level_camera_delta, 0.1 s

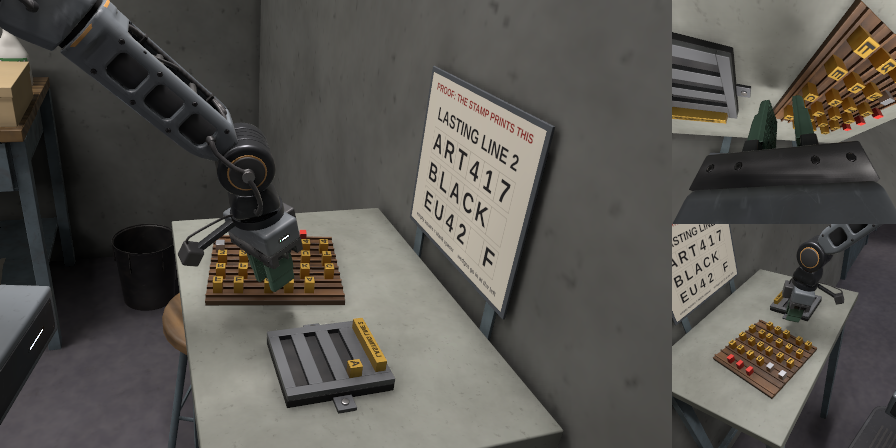R -54 437 692, 21 96 17, -69 2 72, 23. Camera 1369, 4 45 89, 100 -8 0

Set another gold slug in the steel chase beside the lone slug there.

R481499518501520498500
